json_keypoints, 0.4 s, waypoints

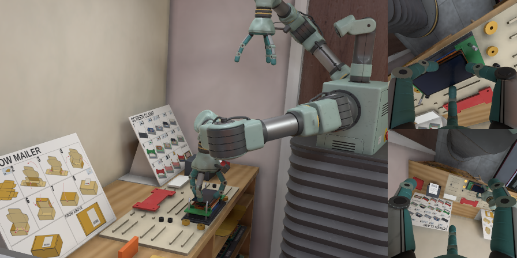R 382 2 512, 0 0 -100, 0 100 0, 142, tips 0 -82 147, 71 41 147, -71 41 147. L 396 322 75, 0 1 -100, -22 98 1, 59, tips 0 36 141, 34 -19 142, -34 -19 142. Base. Camera -283 1517 577, 51 -84 -20, -85 -53 6
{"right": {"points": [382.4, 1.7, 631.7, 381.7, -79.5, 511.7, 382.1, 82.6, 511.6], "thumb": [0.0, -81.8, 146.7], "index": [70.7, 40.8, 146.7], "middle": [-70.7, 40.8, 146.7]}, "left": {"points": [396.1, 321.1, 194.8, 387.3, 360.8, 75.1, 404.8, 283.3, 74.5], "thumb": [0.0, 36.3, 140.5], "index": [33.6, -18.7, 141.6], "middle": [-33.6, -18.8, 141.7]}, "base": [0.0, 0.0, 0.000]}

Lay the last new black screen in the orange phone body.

{"right": {"points": [382.3, 1.7, 631.7, 381.5, -79.5, 511.8, 381.9, 82.6, 511.6]}, "left": {"points": [396.1, 320.3, 187.7, 389.2, 352.7, 68.0, 403.4, 289.9, 67.5], "thumb": [0.0, 35.3, 140.2], "index": [30.5, -17.9, 141.4], "middle": [-30.3, -17.9, 141.6]}, "base": [0.1, 0.1, 0.000]}
